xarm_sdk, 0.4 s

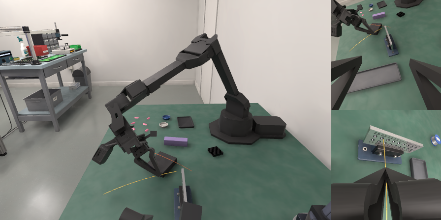R 344 -109 83, -60 40 -70, -6 84 54, 0. L 284 127 207, 1 -80 -60, -95 18 -24, 66. Camera 278 272 441, 9 -90 -42, -100 -9 -2
right.set_servo_cartesian([343.7, -109.4, 82.8, 142.4, -28.4, -155.6])
right.set_gripper_position(0)
left.set_servo_cartesian([284.3, 126.9, 207.2, -157.7, -49.9, -117.9])
left.set_gripper_position(850)

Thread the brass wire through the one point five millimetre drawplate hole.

right.set_servo_cartesian([343.4, -104.9, 73.3, 143.2, -27.3, -157.2])
left.set_servo_cartesian([284.5, 126.8, 207.1, -157.6, -49.8, -117.9])
